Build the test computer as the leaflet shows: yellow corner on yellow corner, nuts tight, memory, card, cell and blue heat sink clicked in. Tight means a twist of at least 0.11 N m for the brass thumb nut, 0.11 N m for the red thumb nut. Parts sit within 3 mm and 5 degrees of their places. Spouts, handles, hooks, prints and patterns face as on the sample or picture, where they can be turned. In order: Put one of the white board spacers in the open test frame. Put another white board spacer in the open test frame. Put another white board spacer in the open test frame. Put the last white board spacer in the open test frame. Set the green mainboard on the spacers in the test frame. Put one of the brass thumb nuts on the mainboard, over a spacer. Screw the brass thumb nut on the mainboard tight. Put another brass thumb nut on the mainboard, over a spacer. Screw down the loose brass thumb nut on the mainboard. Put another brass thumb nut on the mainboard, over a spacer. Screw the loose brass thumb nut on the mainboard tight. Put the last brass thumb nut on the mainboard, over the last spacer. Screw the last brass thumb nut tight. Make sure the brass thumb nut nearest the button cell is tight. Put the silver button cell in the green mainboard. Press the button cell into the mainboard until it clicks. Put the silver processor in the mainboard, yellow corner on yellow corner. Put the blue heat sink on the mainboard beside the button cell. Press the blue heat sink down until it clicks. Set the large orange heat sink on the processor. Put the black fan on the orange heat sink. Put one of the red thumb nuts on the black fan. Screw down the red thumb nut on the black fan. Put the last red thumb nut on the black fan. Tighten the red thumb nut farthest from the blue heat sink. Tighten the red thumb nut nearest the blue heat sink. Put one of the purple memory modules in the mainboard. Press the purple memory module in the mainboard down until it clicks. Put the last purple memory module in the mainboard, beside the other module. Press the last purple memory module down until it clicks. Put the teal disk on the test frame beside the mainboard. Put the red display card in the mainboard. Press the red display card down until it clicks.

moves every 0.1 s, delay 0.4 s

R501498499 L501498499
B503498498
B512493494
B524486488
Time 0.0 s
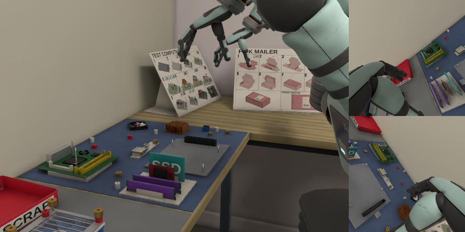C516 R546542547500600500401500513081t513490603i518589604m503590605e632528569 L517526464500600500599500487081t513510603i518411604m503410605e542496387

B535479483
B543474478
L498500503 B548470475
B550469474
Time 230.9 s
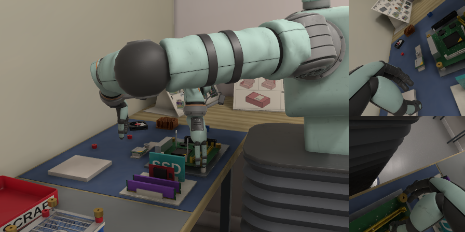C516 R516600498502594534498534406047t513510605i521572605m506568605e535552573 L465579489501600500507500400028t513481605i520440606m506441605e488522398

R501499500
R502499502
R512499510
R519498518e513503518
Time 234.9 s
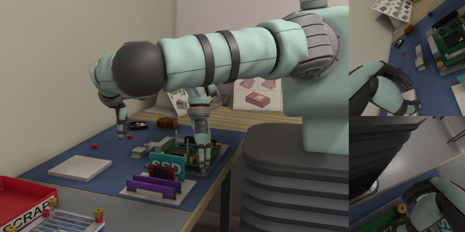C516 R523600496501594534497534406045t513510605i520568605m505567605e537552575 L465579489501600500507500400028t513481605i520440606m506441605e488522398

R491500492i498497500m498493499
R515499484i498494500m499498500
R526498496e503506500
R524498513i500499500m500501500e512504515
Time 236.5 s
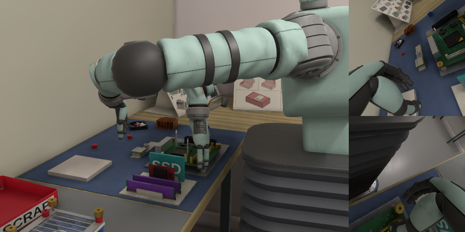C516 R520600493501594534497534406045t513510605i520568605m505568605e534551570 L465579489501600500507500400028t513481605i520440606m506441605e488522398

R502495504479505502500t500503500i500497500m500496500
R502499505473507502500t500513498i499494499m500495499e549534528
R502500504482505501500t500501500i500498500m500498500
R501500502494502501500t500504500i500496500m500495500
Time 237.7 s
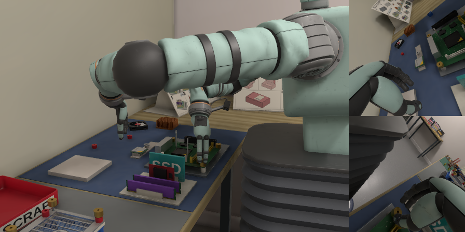C516 R520599493501600500488500401006t514534601i519552603m505552603e551563582 L465579489501600500507500400028t513481605i520440606m506441605e488522398

Re474447500
Re475448494
Re477449488
Re479452483
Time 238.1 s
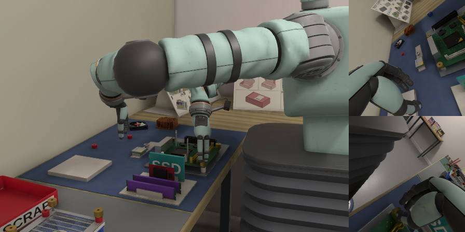C516 R520599493500600500488500401017t513526604i520555605m505556605e540545586 L465579489501600500507500400028t513481605i520440606m506441605e488522398

R501498499e481454479
Re483458475
Re489471481
R502499500
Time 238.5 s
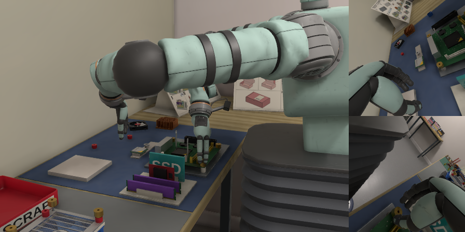C516 R520599493500600500488500401022t513522604i520557605m505557605e530522581 L465579489500600500507500400028t513481605i520440606m506441605e488522398

hold
hold
hold
R502502500
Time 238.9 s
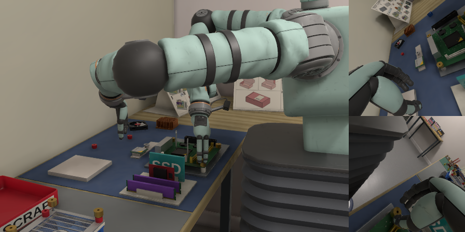C516 R520599493501600500488500401022t513522604i520557605m505557605e526511574 L465579489501600500507500400028t513481605i520440606m506441605e488522398

R502506500
R502507500
R501506500
R501504500
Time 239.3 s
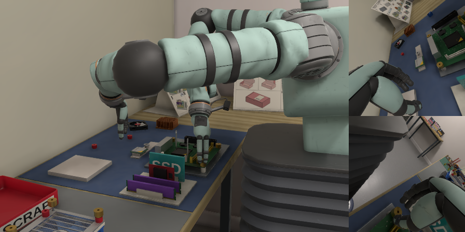C516 R520599493501600500488500401022t513522604i520557605m505557605e526511574 L465579489501600500507500400028t513481605i520440606m506441605e488522398

hold
hold
hold
Rt500505500i500496500m500495500
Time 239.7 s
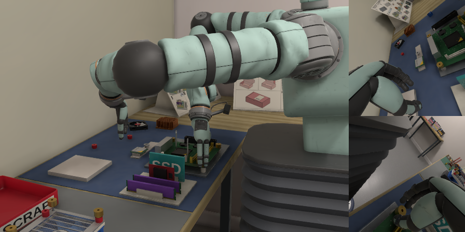C516 R520602493501600500488500401022t513522604i520557605m505557605e526515574 L465579489501600500507500400028t513481605i520440606m506441605e488522398

hold
Ri500496500m500495500
Rt500499500i500495500m500495500
Rt500499500
Rt500504499i500499500m500498499
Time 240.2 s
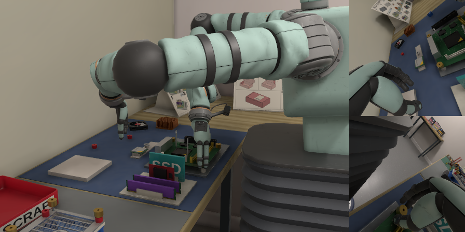C516 R520603493501600500488500401016t513525605i520553605m505553605e526515574 L465579489501600500507500400028t513481605i520440606m506441605e488522398

Rt501511497i499497498m500496497
Rt502517495i499495498m500494497
Ri499494498m500494497
Ri499494498
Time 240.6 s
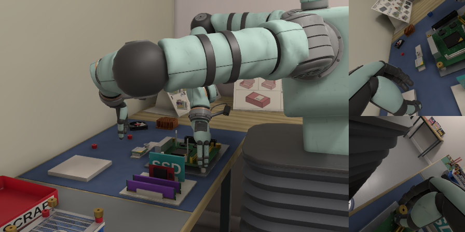C516 R520603493501600500488500401012t513526604i520551605m505550605e526515574 L465579489501600500507500400028t513481605i520440606m506441605e488522398

Rt501515495i499493498m499493497
hold
Rt502516495
R502498499500504500500t502517494i499493497m500493497
R501498499500511500500
R501499500500515500500t503520493i499492497m500492497
R501498500500517500500t504521492m500492496
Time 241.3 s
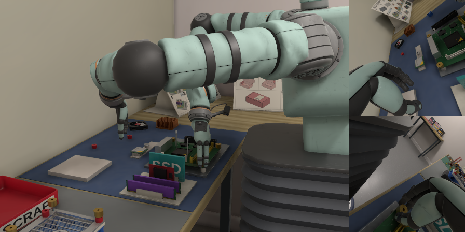C516 R520603493501600500488500401010t512527604i520550605m505549605e526515574 L465579489501600500507500400028t513481605i520440606m506441605e488522398

R501498500500517500500i498492497m500491496
R501499499500517500500
R501499499500517501500
R501498500500517501500
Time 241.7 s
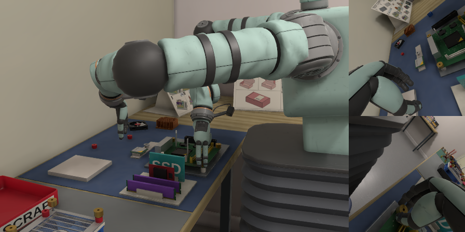C516 R520603493501600500471500404009t511528604i520549604m505550605e530526581 L465579489501600500507500400028t513481605i520440606m506441605e488522398

R501498500500517500500t508520492m499490495
R501499500500517500500
R501498500500517500500
R501498499500517500500t510520492
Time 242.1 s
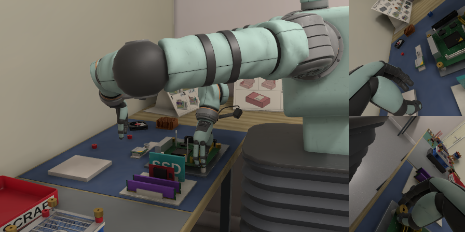C516 R520603493501600500445500417009t509528604i520549604m506550605e535536583 L465579489501600500507500400028t513481605i520440606m506441605e488522398

R502498499500517501500
R502498499500517501500
R502498498500517500500
R502498498500517500500t511520492i498490496e500512489
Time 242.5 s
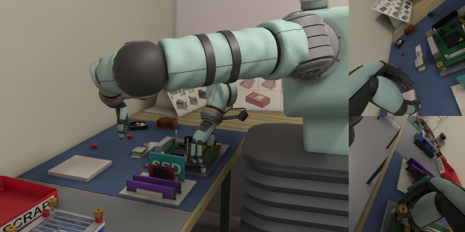C516 R519603494501600500427501432008t508529604i520550605m505548604e537544582 L465579489501600500507500400028t513481605i520440606m506441605e488522398

R501498499501513500500
hold
hold
R501499499500500500500
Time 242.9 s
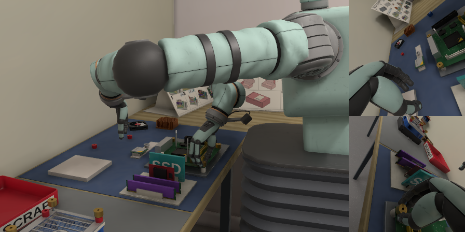C516 R520603493501600499412500453009t511528604i520550605m505549605e538551578 L465579489501600500507500400028t513481605i520440606m506441605e488522398

hold
Rt504510497i499496499m500495498
Rt500499500i500501500m500499500
Rm500501500
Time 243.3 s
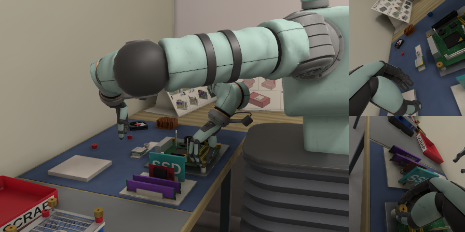C516 R520603493501600500408500461009t512528604i520549604m505549605e538552577 L465579489501600500507500400028t513481605i520440606m506441605e488522398

Rt500499500i500502500m500502500
Rt501499500i500502500m500502500
Rt501498500i500503500m500503500
Rt501496500i500504500m500504500
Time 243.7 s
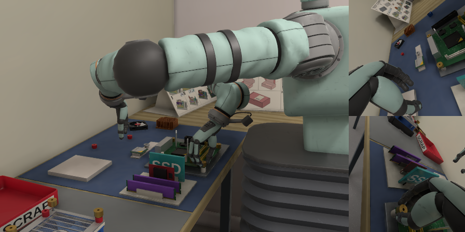C516 R520603493501600500408500461012t511526604i521550604m505550605e538552577 L465579489501600500507500400028t513481605i520440606m506441605e488522398

Ri500502500
Ri500502500
R501498501t501499500i500502501
Rm500501500
hold
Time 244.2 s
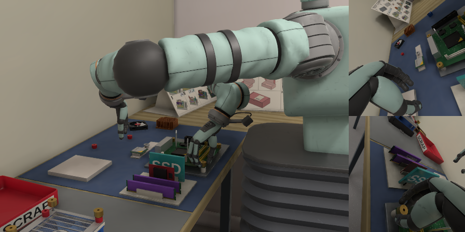C516 R520603493501600500408501461020t512522604i521554604m505555605e538552577 L465579489501600500507500400028t513481605i520440606m506441605e488522398

R501499500500490500500i499501500
R501499500500471500500
R501499500500459500500
R501499500499455500500e488453511
R501499500499454499500
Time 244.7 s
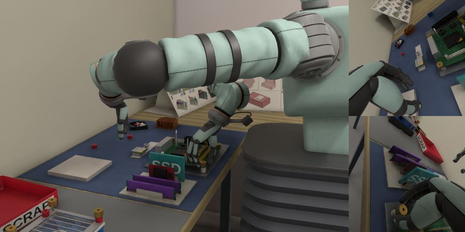C516 R520603493501600500409501458022t513522604i521556605m505556605e538550578 L465579489501600500507500400028t513481605i520440606m506441605e488522398

R502498500499454499500
R499498500499466500500
R497498501499485500500
R500498501500496500500
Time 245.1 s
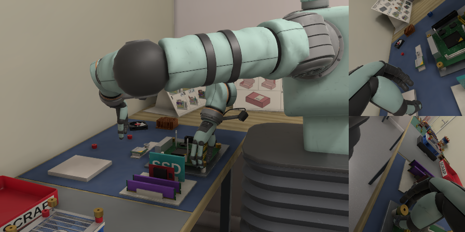C516 R520603493501600501458501409022t513522604i520557605m505556605e532530582 L465579489501600500507500400028t513481605i520440606m506441605e488522398

hold
hold
hold
hold
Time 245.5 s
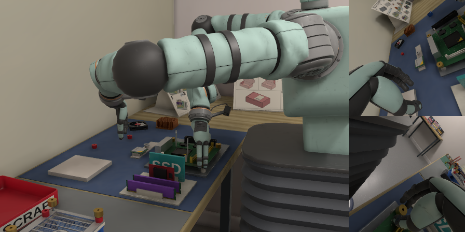C516 R519603493501600500488500401022t513522604i520557605m505556605e526515575 L465579489501600500507500400028t513481605i520440606m506441605e488522398

R502499499
hold
hold
hold
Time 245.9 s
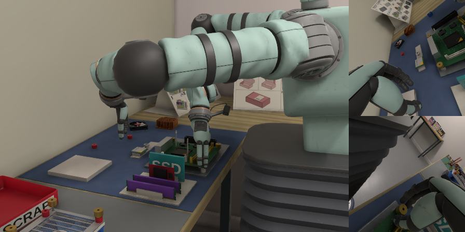C516 R520603493501600500488500401022t513522604i520557605m505556605e526515575 L465579489501600500507500400028t513481605i520440606m506441605e488522398

Rt500504500i500495500m500495500
hold
Rt500504500m500495500
Rt500504500i500495500m500495500
Rt499500500i500499500m500499500
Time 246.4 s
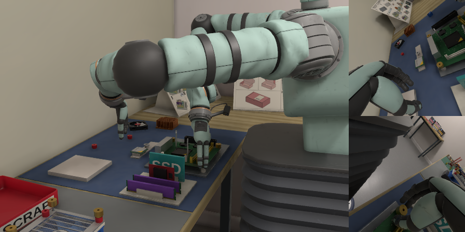C516 R520603493501600500488500401021t513522604i520556605m505556605e526515575 L465579489501600500507500400028t513481605i520440606m506441605e488522398

Rt500508498i500497499m500496498
Rt501516494i499494497m499493496
Rt502522491i498491496m499490495
hold
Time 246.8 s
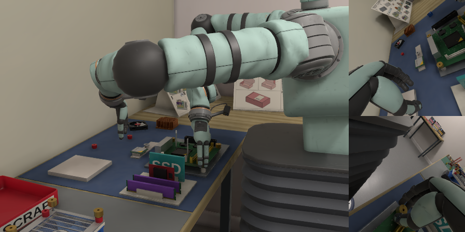C516 R520603493501600500488500401011t513527604i520550605m505550605e526515575 L465579489501600500507500400028t513481605i520440606m506441605e488522398

Rt502518493
Rt502520493i499490497m500491496
Rt502522491i499489496m500490495
Rt502519492i499491497m500491496
R502498499500503500500t501518493i498492497m500492497
R502498499500510500500t502520492i498491497m500491496
R502498499500514500500t502523490i498490496m500490495
R502498499500515500500m499490495
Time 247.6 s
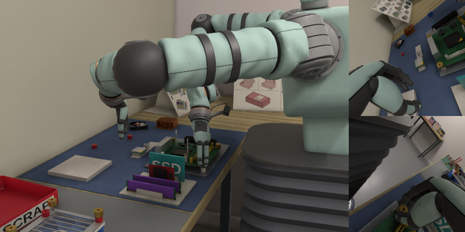C516 R520603493501600500488500401009t513528604i520549605m505549604e526515575 L465579489501600500507500400028t513481605i520440606m506441605e488522398

R502499499500516500500t504523490
R502498499500516501500
R501498499500516501500
R501498499500516500500
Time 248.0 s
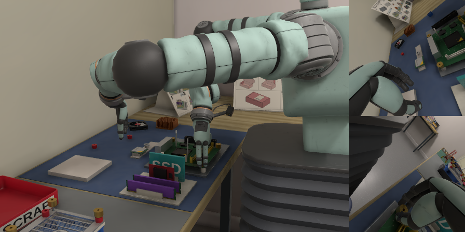C516 R520603493501600500473500404009t512528604i520548604m506550605e530525581 L465579489501600500507500400028t513481605i520440606m506441605e488522398

R501498500500516500500
R500498500500516501500t509522491i498492497m500488494
R500498500500516501500
R500498500500516500500t511522491
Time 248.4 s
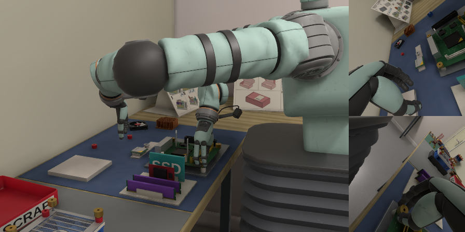C516 R520603493501600500451500413008t509528603i520548604m504550605e534535583 L465579489501600500507500400028t513481605i520440606m506441605e488522398

R500498500500516500500
R501498500500516500500
R501498500500516500500t512522490
R501498500500516501500e500511491
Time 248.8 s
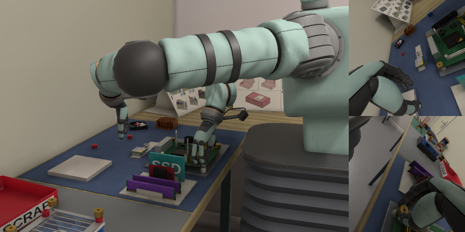C516 R520603493501600500431500427008t508529603i520548604m505551605e537543583 L465579489501600500507500400028t513481605i520440606m506441605e488522398

R501498500500512501500
Rt513522491i497490496
hold
Ri497488495m500491496
